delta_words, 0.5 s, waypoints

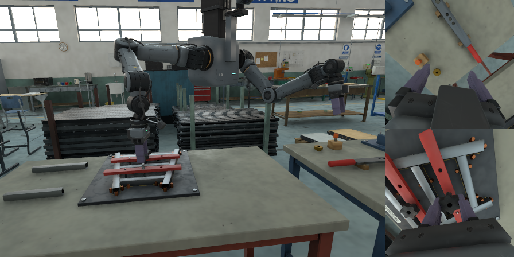R -203 324 819, 0 100 0, -4 0 -100, 42. L 677 201 1032, 13 97 -21, -68 -7 -73, 94. Base. Camera 409, -1 25 97, 100 2 0

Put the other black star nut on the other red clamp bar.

R down 15 close 10 L right 0 B500500500
